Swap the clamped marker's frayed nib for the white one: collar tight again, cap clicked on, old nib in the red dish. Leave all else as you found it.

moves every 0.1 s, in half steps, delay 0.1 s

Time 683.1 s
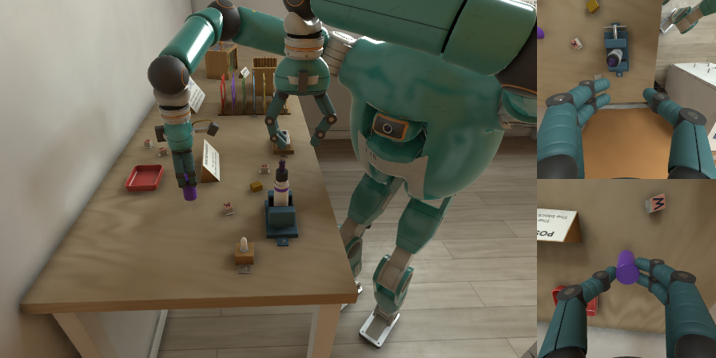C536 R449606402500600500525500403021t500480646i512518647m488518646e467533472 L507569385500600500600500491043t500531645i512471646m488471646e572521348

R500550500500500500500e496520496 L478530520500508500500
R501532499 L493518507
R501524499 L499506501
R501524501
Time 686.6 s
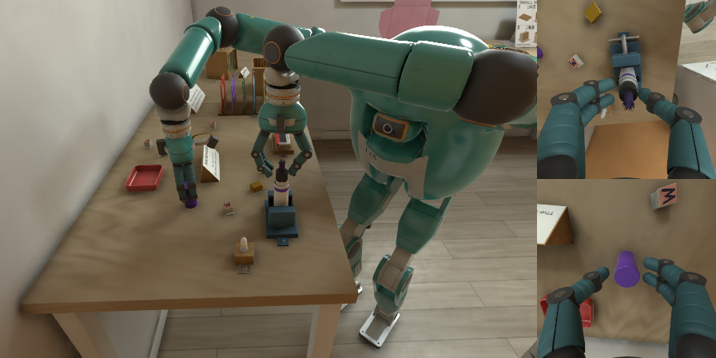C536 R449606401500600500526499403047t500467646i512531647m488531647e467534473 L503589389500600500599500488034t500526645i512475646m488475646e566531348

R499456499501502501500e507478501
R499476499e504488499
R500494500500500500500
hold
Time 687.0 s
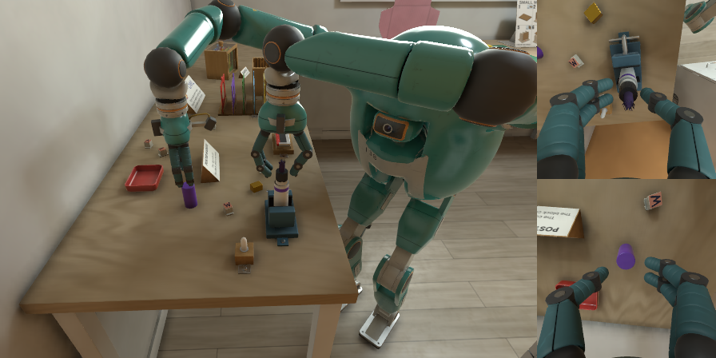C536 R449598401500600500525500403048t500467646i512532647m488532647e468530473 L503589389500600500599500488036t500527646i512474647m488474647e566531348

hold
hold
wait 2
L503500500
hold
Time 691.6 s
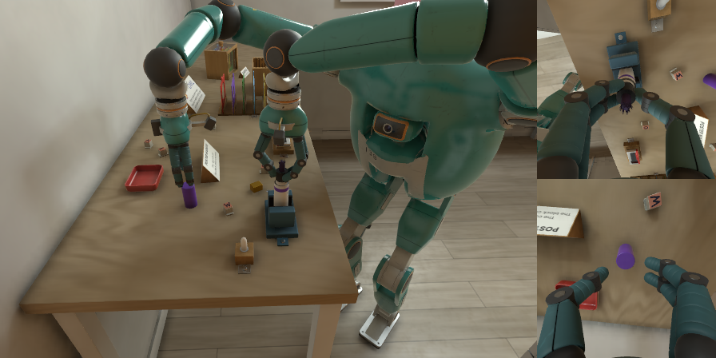C536 R449598401500600500525500403048t500467646i512532647m488532647e468530473 L503590387500600500400500496012t500517645i512489646m488486646e569514356

L500500511501388501500e503472525
L500500511501388501500e503470528
L499500513500388500500e502474530
L497500511500388500500e500474531
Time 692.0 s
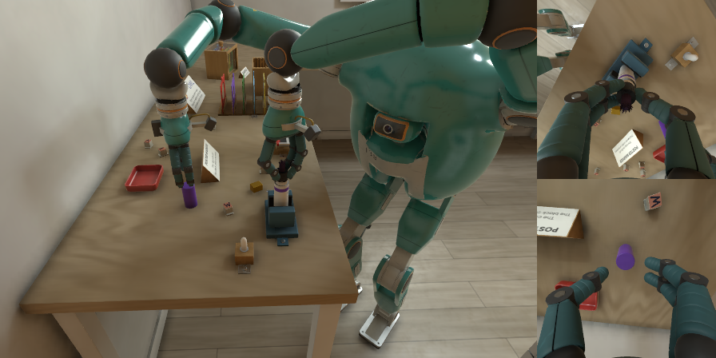C536 R449598401500600500525500403048t500467646i512532647m488532647e468531473 L504590387500600499436500423012t500517645i512489646m488486646e570508361

L497500511501388501500e499474533
L496500510501388501500e500480525
L496498510501388501500e500486520
L497498509500398500500e499494513
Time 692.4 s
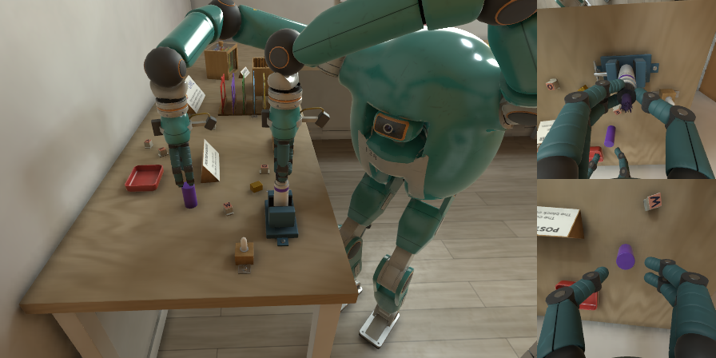C536 R449598401500600500525500403048t500467646i512532647m488532647e468531473 L504590388500600500516500401012t500518645i512490646m488486646e571503366

L497496509500416500500e499498507
L496496507500444500500
L496496507500476500500
L497496506501494501500
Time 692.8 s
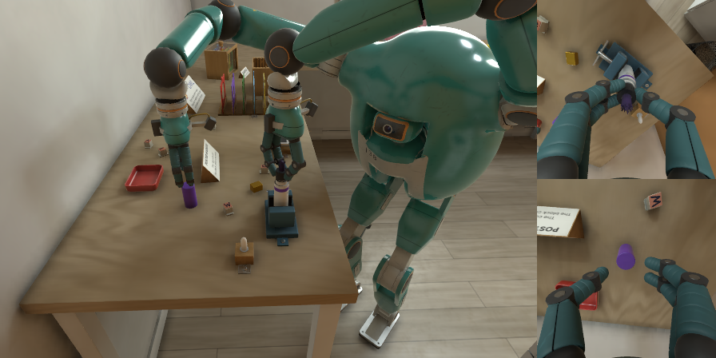C536 R449598401500600500525500403048t500467646i512532647m488532647e468531473 L504589388500600499564499423012t500518645i512490646m488486646e570503368

hold
hold
L500500500500500500500
hold
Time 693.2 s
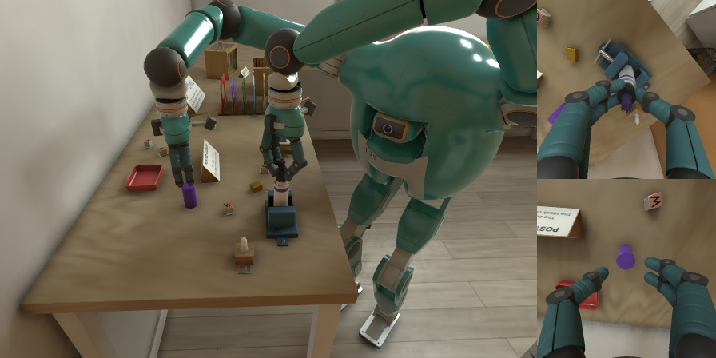C536 R449598401500600500525500403048t500467646i512532647m488532647e468531473 L504589388500600500566500425012t500517645i512490646m488486646e571503367

R500500500
hold
L499498501500502500500t500479490i500515493m500518492
L497498503500504500500t500496499i500503499m500503499
L497496506500506500500t500501500i500499500m500499500
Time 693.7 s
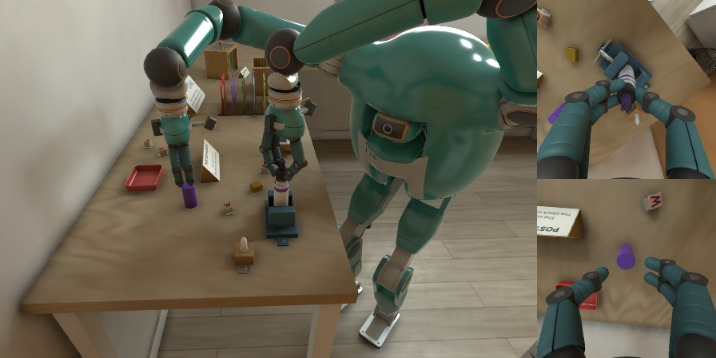C536 R449598401500600500525500403048t500467646i512532647m488532647e468531473 L504589388500600500565500424013t500518645i512490646m488486646e571503367

L497496503500506500500t500502500i500498500m500497500
L499498501500510500500t500502499i500496500m500496500
L499498499500518500500t500503499i500492500m500493500
L499500499500538500500t500503499i500490500
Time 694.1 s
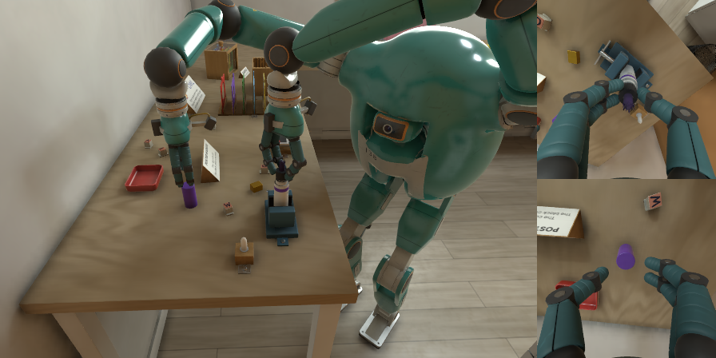C536 R449598401500600500525500403048t500467646i512532647m488532647e468531473 L503589388500600500560500420020t500523645i512487646m488483646e571503366

L500500500500574500500t500503500m500496500
L501500499499602501500t500501500
L500502497500612500500t500498501i500498501
L499502499500612500500
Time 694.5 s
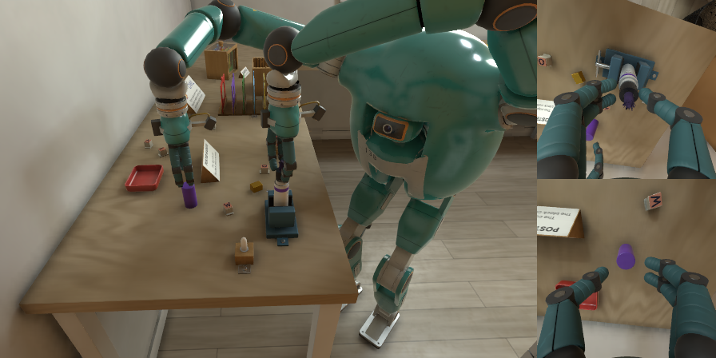C536 R449598401500600500525500403048t500467646i512532647m488532647e468531473 L503589388500600500504500400030t500525645i512479646m488478646e570508361

L500500500500614500500
L500500500500614500500e500524477
L500500500500614500500
L500500500500614500500
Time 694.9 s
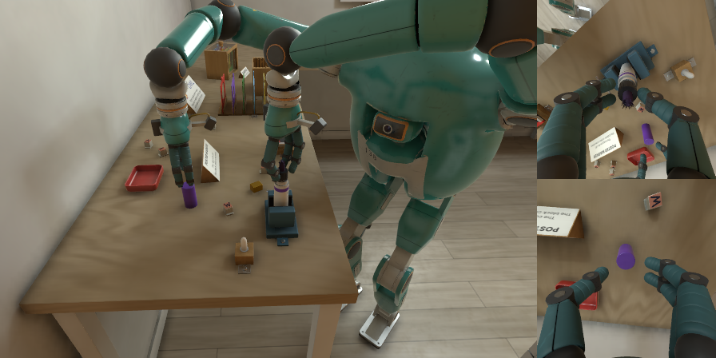C536 R449598401500600500525500403048t500467646i512532647m488532647e468531473 L503589388500600500427500431028t500523646i512478647m488478646e569514356

L500500500500614500500e498522484
L501502499500614500500
L501500499500614500500
L499500499500614500500
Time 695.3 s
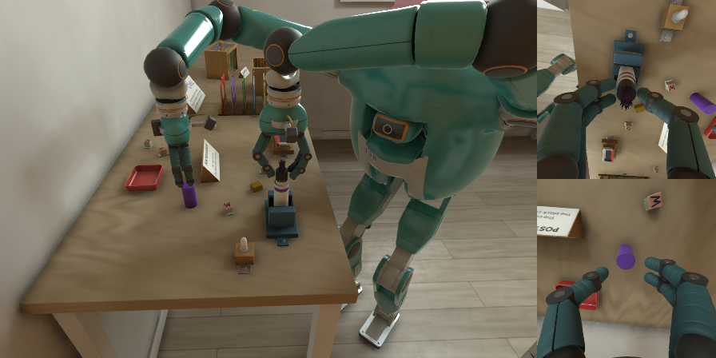C536 R449598401500600500525500403048t500467646i512532647m488532647e468531473 L504589388500600500401500511028t500523646i512478647m488478646e569520352

L499500499500612500500e494520492
L500502500500614500500
L500502500500614500500
L500502500500614500500
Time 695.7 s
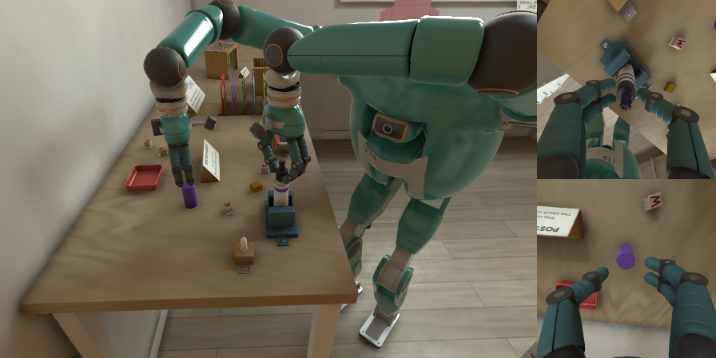C536 R449598401500600500525500403048t500467646i512532647m488532647e468531473 L503589388500600500443500582028t500523646i512478647m488478646e568525350

L500500500500614500500e499516493
L500500500500614500500
L500500500500614500500
L500500500500614500500
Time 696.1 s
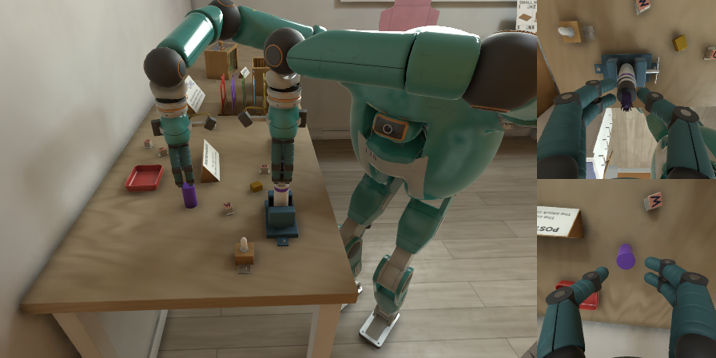C536 R449598401500600500525500403048t500467646i512532647m488532647e468531473 L503589388500600500525500597028t500523646i512478647m488478646e567529348

L500500500500614500500e499512496
L500502500500614500500
L500502500500614500500
L500502500500606500500
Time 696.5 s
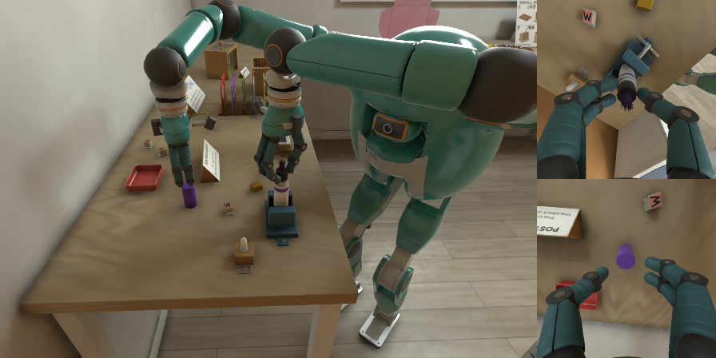C536 R449598401500600500525500403048t500467646i512532647m488532647e468531473 L503590388500600500589500545028t500523646i512478647m488478646e567532347

L500500500499588499500
L500500500500564500500
L500500500500532500500
hold
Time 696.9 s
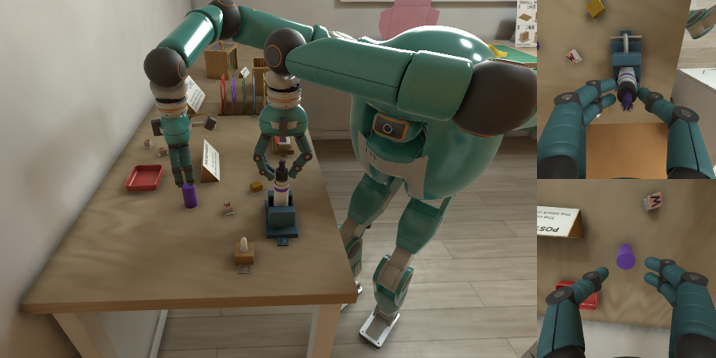C536 R449598401500600500525500403048t500467646i512532647m488532647e468531473 L503590388500600500599500488028t500523646i512478647m488478646e566535347

hold
Lt500497500i500503500m500502500
Lt500495500i500506500m500505500
Lt500495500
Lt500499500i500506500m500505500
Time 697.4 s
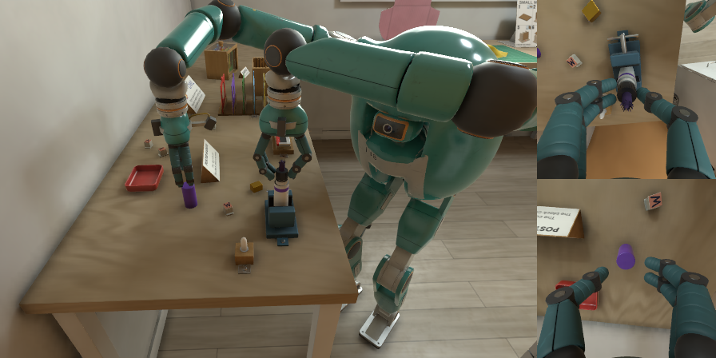C536 R449598401500600500525500403048t500467646i512532647m488532647e468531473 L503590388500600500599500487022t500520646i512481647m488481646e566535347

Li500506499m500505500
Li500506499m500505500
Li500501499m500505500
Lm500505500
Lt500493498i500504499m500503499
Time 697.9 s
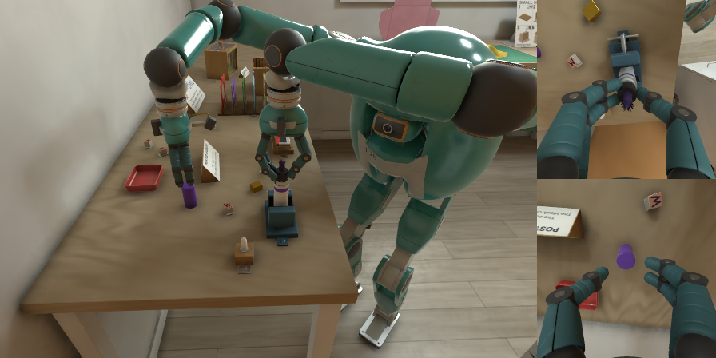C536 R449598401500600500525500403048t500467646i512532647m488532647e468531473 L503590388500600500599500487018t500521646i512485647m488486647e566535347

Lt500487496i500510497m500507497
L500500500500498500500t500486495i500511497m500508496
L500500500500482500500t500486495i500511496m500509496
L500500500500460500500e503486503
L500500500500430500500
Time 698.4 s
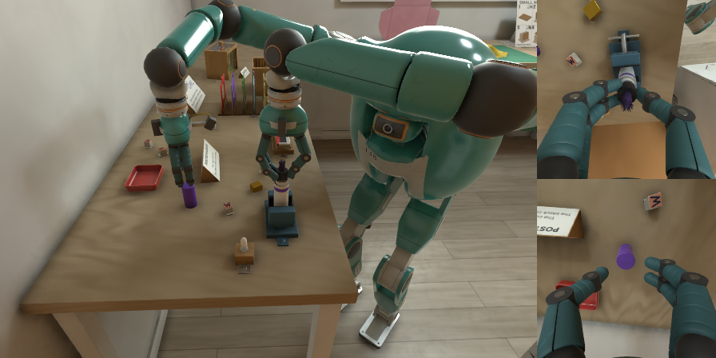C536 R449598401500600500525500403048t500467646i512532647m488532647e468531473 L503590388500600500600500497015t500519646i512487647m488487646e567533347

L500498500500402500500
L500498500500390500500
L500500500500388500500
L500500500501388501500
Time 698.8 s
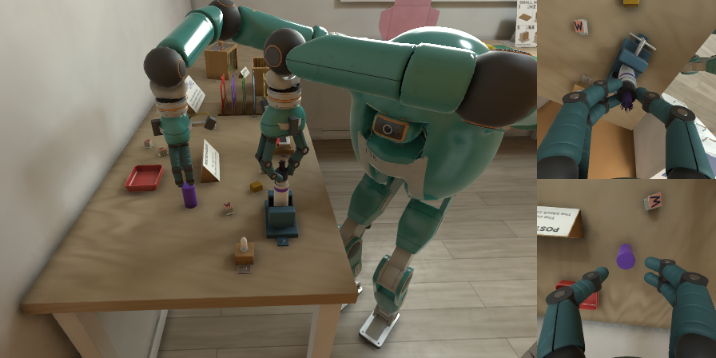C536 R449598401500600500525500403048t500467646i512532647m488532647e468531473 L504590388500600500577500564015t500519646i512487647m488487646e567531348

L500500500501386501500e503478506
L499500501500386500500
L499500501500386500500
L499500501500388500500m500510496
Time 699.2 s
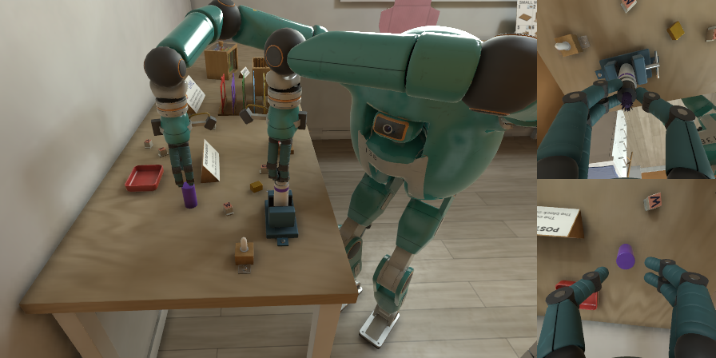C536 R449598401500600500525500403048t500467646i512532647m488532647e468531473 L504590388500600500503500600015t500519646i512487647m488487646e568526349

L499500501500388500500
L499500501500388500500t500486495i500511496m500511496e503476511
L500500500500388500500t500484493i500513495m500512495
L500500500500388500500t500483492i500514494m500513494
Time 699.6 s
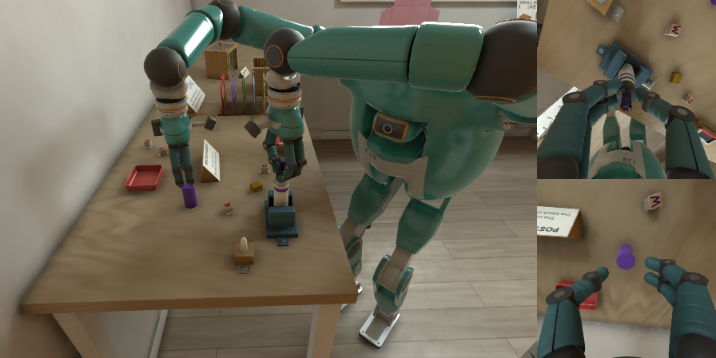C536 R449598401500600500525500403048t500467646i512532647m488532647e468531473 L504589388500600500427500568015t500518646i512487647m488487646e569522351

L499500501500386500500t500485494i500512495m500511495
L499500501500386500500t500487495i500511496m500510496e502472518
L499500501500388500500t500488496m500509497
L501500501500388500500
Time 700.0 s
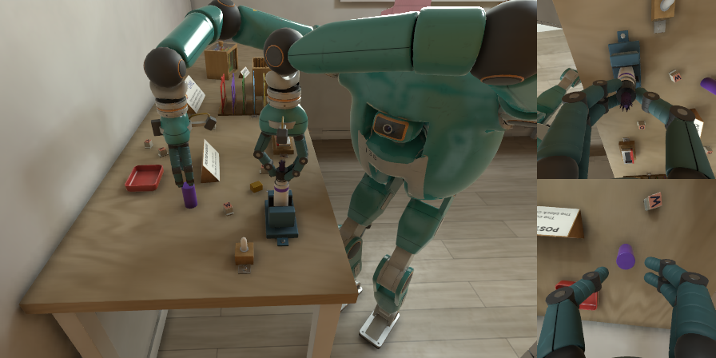C536 R449598401500600500525500403048t500467646i512532647m488532647e468531473 L503589388500600500400500490015t500518645i512486647m488487646e569517354

L501500501500388500500t500487495m500510496
L500500503500386500500t500487495m500509497
L500500503500386500500
L500500503500388500500e503472525
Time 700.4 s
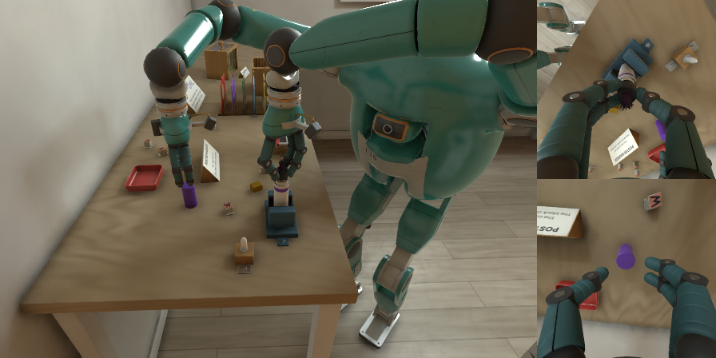C536 R449598401500600500525500403048t500467646i512532647m488532647e468531473 L503589388500600500442500419015t500519646i512487647m488487646e570512357

L500500503500388500500t500485494i500512495m500510496
L500500503500388500500t500483493i500513495m500511496
L500498503500388500500t500482492m500512495
L501496504500402500500i500513495
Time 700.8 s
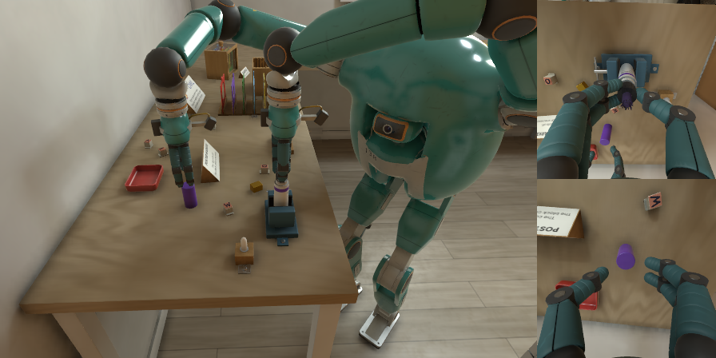C536 R449598401500600500525500403048t500467646i512532647m488532647e468531473 L503589388500600499522499402015t500519646i512487646m488488646e570506363

L501496504500422500500
L501496504503454500500
hold
L500496503500498500500
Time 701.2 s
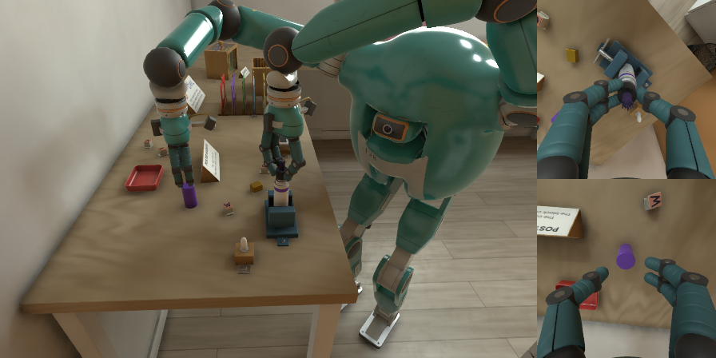C536 R449598401500600500525500403048t500467646i512532647m488532647e468531473 L503589388500600500565500424014t500519646i512488646m488487646e571504366

hold
L501500501500500500500
hold
hold
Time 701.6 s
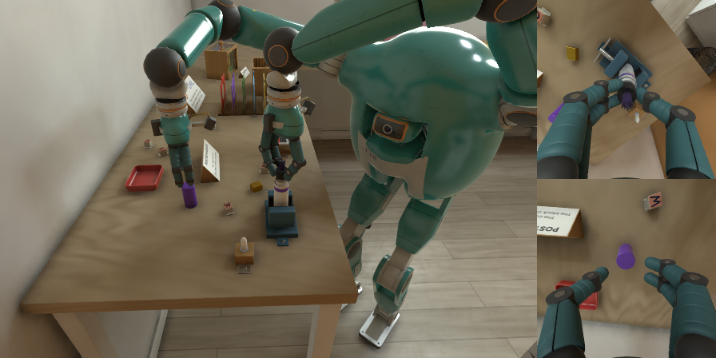C536 R449598401500600500525500403048t500467646i512532647m488532647e468531473 L503589388500600500565500424014t500519645i512488646m488487646e571504366

hold
L500500500500500500500
hold
hold
hold
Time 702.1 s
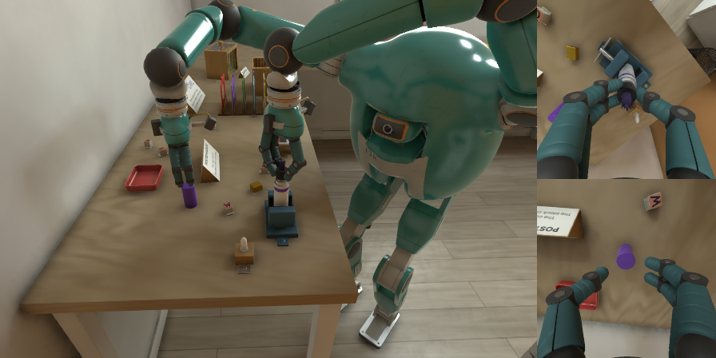C536 R449598401500600500525500403048t500467646i512532647m488532647e468531473 L503589388500600500566500424014t500519645i512487646m488487646e571504366

hold
L500498503500502500500t500490496i500507497m500507497
L500496503500506500500t500499500i500501500m500501500
L500496503500508500500t500501500i500499500m500499500
L500496503500508500500t500502500i500497500m500497500
L501498501500516500500t500503500i500496500m500496500
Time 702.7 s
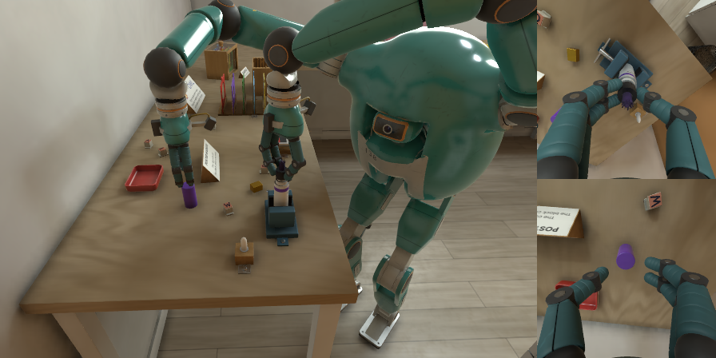C536 R449598401500600500525500403048t500467646i512532647m488532647e468531473 L503589388500600500562500422018t500521646i512486647m488486647e571504366

L500498500500528500500t500504500i500492500m500492500
L500500497500558500500t500504499
L500502497500588500500t500501499
L500502497500604500500t500498500m500498500
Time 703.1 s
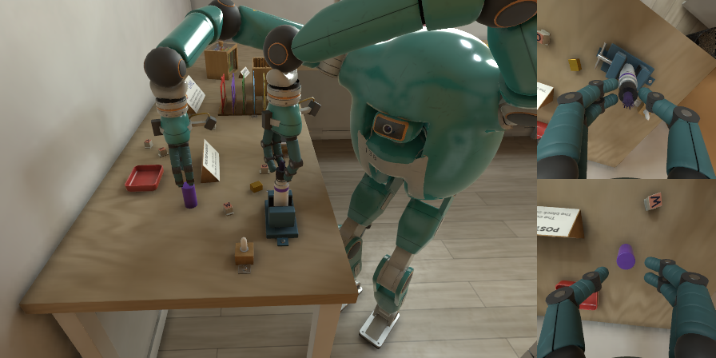C536 R449598401500600500525500403048t500467646i512532647m488532647e468531473 L503589388500600500533500406029t500525646i512479647m488479647e570507362

L500500500500606500500
L500500500499606501500t500498500
L500502500499606501500
L500502500500606500500e498522482
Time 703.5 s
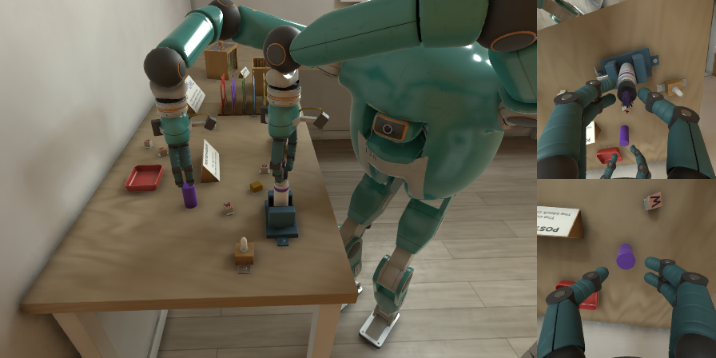C536 R449598401500600500525500403048t500467646i512532647m488532647e468531473 L503589388500600500455500410028t500523646i512478647m488478647e570513357

L499502499500606500500
L499500499500606500500
L501500499500604500500
L500502500500604500500e496518490
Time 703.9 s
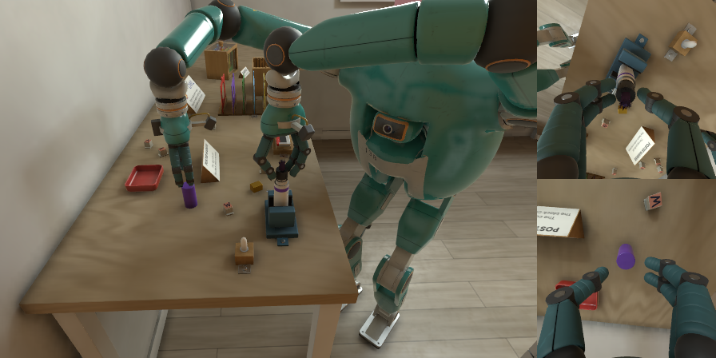C536 R449598401500600500525500403048t500467646i512532647m488532647e468531473 L503589388500600500405500470028t500523645i512478647m488478647e569518353

L500502500500604500500
L500500500500590500500
L501502499500570500500
L500500500500540500500
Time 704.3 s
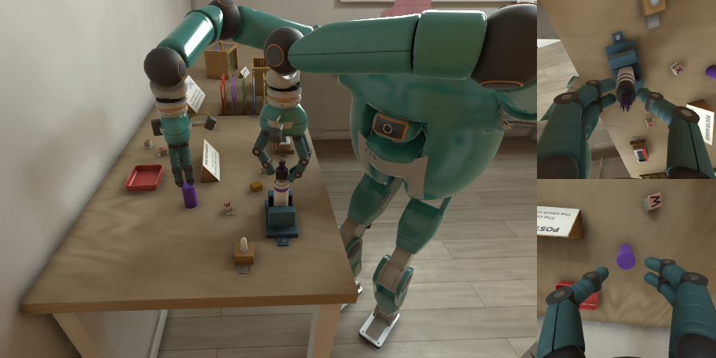C536 R449598401500600500525500403048t500467646i512532647m488532647e468531473 L503589388500600500408500539028t500523645i512478647m488478647e569522351

hold
hold
hold
Lt500496500i500505500m500504500
Lt500495500i500506500m500505500
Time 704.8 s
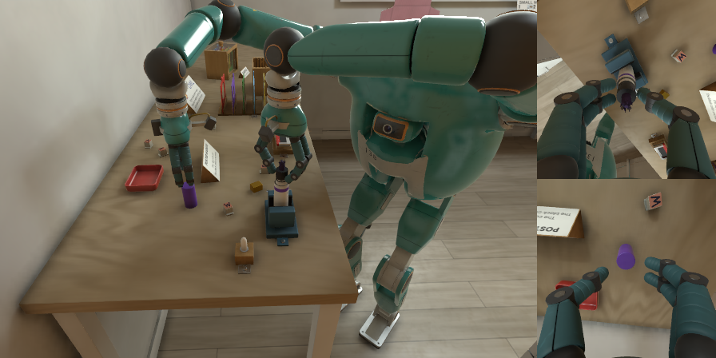C536 R449598401500600500525500403048t500467646i512532647m488532647e468531473 L503589388500600500413500549028t500523645i512478647m488478647e569522351

Lm500505500
Lt500501500i500506500m500505500
Lt500501500i500506500m500505500
Li500506500m500505500
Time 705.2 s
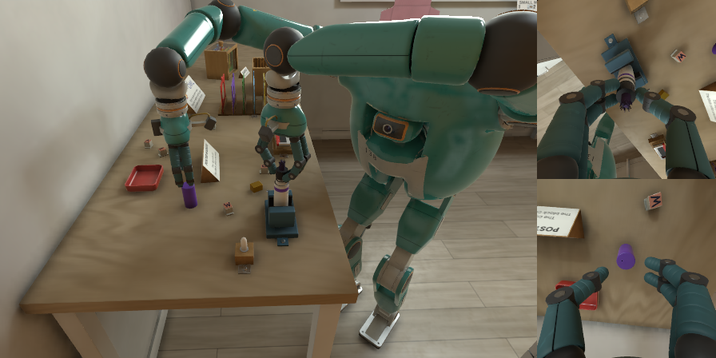C536 R449598401500600500525500403048t500467646i512532647m488532647e468531473 L503589388500600500413500549019t500521646i512485647m488484647e569522351

Lt500497499i500503499m500502499
Lt500490497i500506497m500506497
Lt500484494i500511495m500511495
Lt500482493i500513494m500513495
L500500500500496500500i500513494m500513495
L500500500500478500500
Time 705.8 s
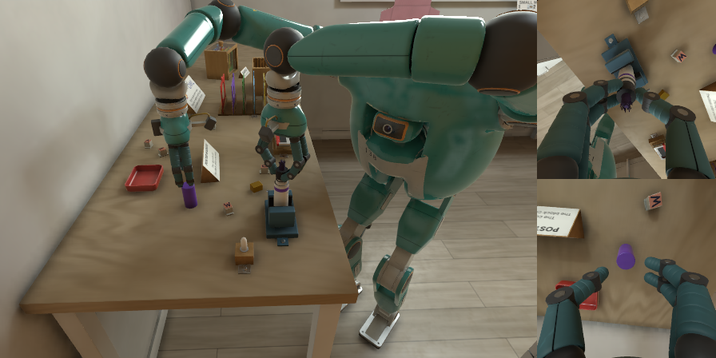C536 R449598401500600500525500403048t500467646i512532647m488532647e468531473 L503589388500600500412500548015t500518645i512487646m488486646e569522351

L500500500500456500500
L500500500500428500500i500513495
L500498500500406500500e503476514
L499498501500398500500
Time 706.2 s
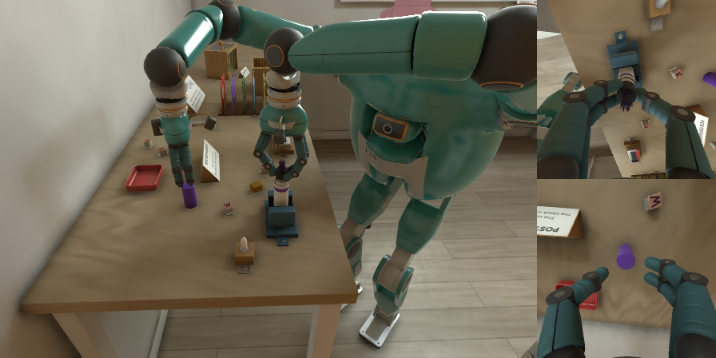C536 R449598401500600500525500403048t500467646i512532647m488532647e468531473 L503589388500600500400500500015t500518645i512487646m488486646e569519352

L499500501500398500500
L499500501500396500500
L499500501500396500500
L499500501500396500500e504474518
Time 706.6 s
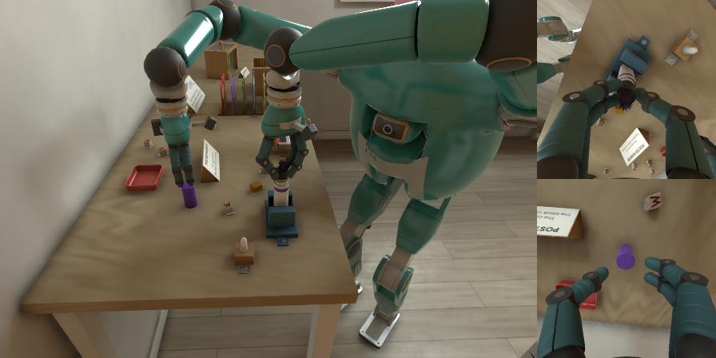C536 R449598401500600500525500403048t500467646i512532647m488532647e468531473 L503589388500600500429500430015t500518645i512487646m488486646e570514355

L499500501500396500500
L499500501500398500500
L499500501500398500500
L499498501500396500500e502474527
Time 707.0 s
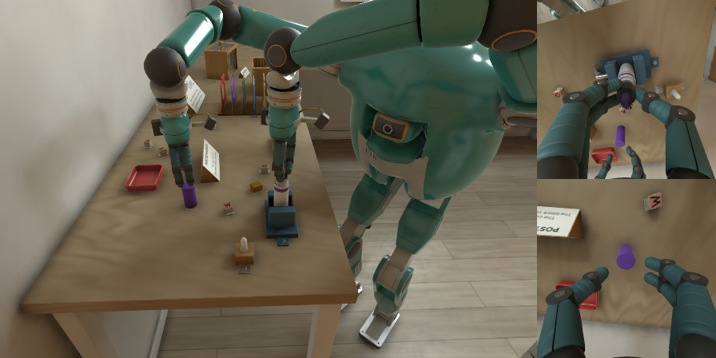C536 R449598401500600500525500403048t500467646i512532647m488532647e468531473 L503589388500600500498500400015t500518645i512487646m488486646e570509360

L499498501500398500500
L499496501500412500500
L499496501500432500500
L499496501500460500500
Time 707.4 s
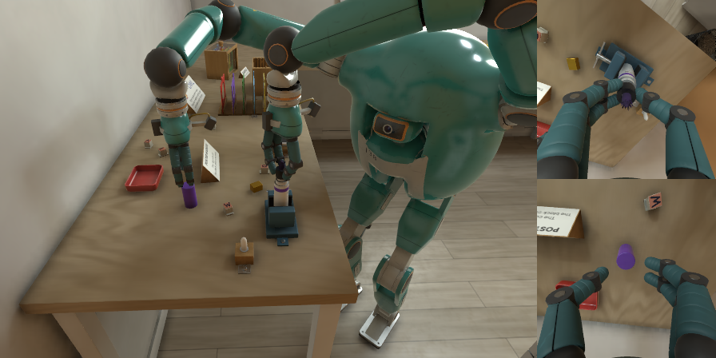C536 R449598401500600500525500403048t500467646i512532647m488532647e468531473 L503588388500600500560500420014t500518645i512487646m488486646e571504365

hold
hold
hold
Rt500506500i500494500m500495500 L500486503
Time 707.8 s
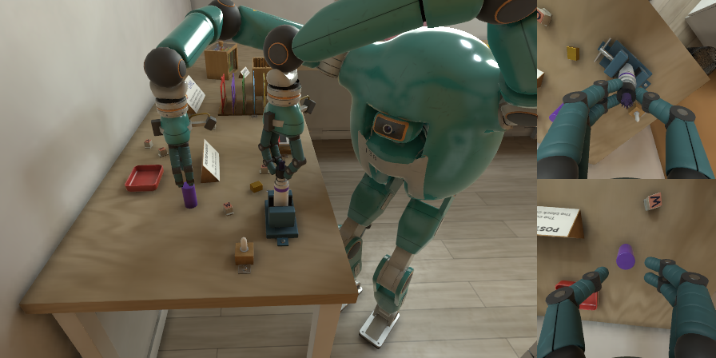C536 R449598401500600500525500403048t500467646i512532647m488532647e468531473 L503588388500600500565500424014t500518645i512487646m488486646e571504365

L501470501
Rt500506500m500495500 L500454500
R503498500t500506500i500494500m500495500 L503448494
R513484496500498500500m500495500 L515448476
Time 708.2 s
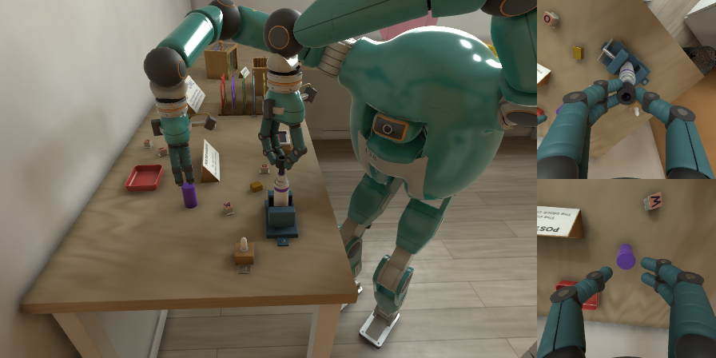C536 R449598401500600500525500403035t500474646i512526647m488526647e468531473 L503579388500600500565500424014t500518645i512487646m488486646e573501366

R527466493500496500500t500503499i500498499m500498499 L531454454
R542448488500492500500t500508498i500494499m500494499 L543476433e549494444
R555432487500490500500t500501500i500499500m500498500 L550502420500502500500e553506432
R563428484500488500500t500499500 L551522416e553510437
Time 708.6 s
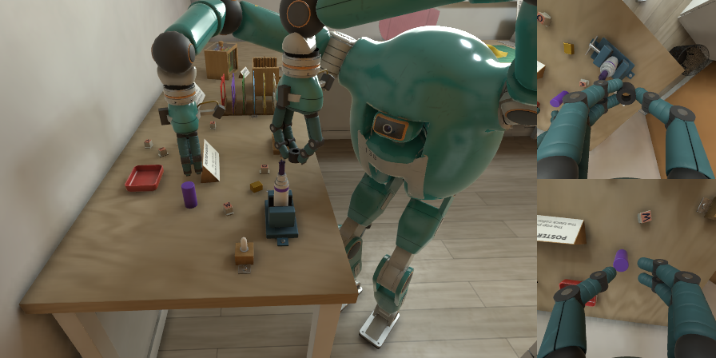C536 R458587399500600499530500405024t500480645i512521646m488521646e470526473 L512574374500600500564500423014t500518645i512487646m488486646e583499355

R571432485501486499500 L549532422e549512447
R579444482501484499500 L542550432500502500500e539516454
R589460481501486499500 L535568442e528532452
R595476478500486500500 L529582453e515546450
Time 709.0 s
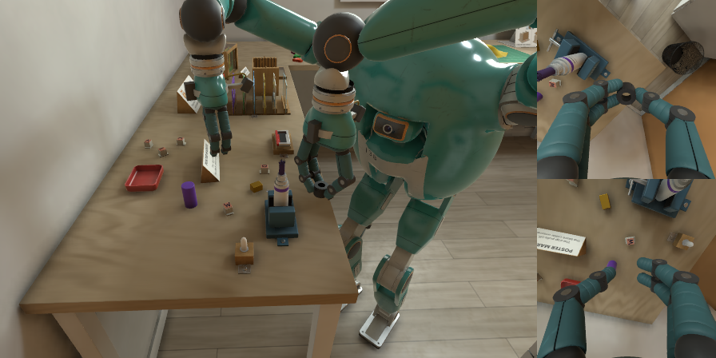C536 R475575395500600500540500409028t500477645i512522647m488522646e473519470 L521584359500600500563500422014t500518645i512487646m488486646e592504344

R597486478500488500500 L522588463
R597492478 L517586472500502500500
R596500479500496497500e519482463 L514582477
R576518482 L510564482
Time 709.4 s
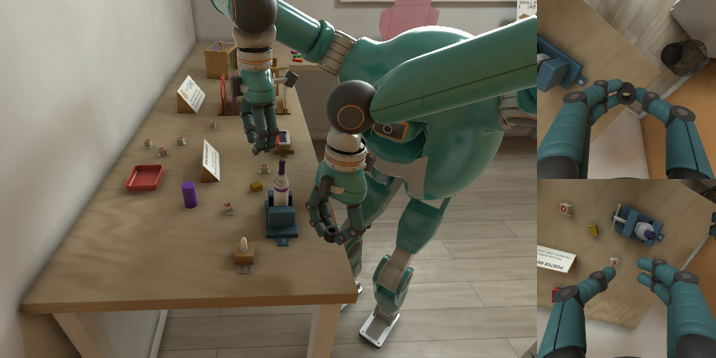C536 R496573391500600500546500411028t500477645i512522647m488522646e477515463 L526603352500600500562500422014t500518645i512487646m488486646e592513337

R552534490 L507544487
R527542495 L503522494
R507538499
R500534500500500500500
